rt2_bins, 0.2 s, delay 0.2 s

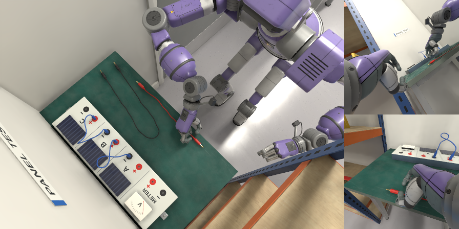R 533 55 27, 0 52 -86, 100 0 0, 10, tips 18 29 107, 18 65 108, 7 43 74, -10 40 66. L 406 280 42, 74 -34 -57, -52 25 -82, 11, tips 18 -29 106, 18 -66 107, 6 -43 74, -10 -40 66. Base. Camera 755 173 1123, -20 -22 -96, -72 69 -1

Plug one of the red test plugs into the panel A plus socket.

0 128 131 119 128 128 128 228 128 128 128 128 128 128 128 128 128 128 128 128 128 128 128 128 128 128 225 128 128 128 128 128 128 128 128 128 128 128 128 128 128 128
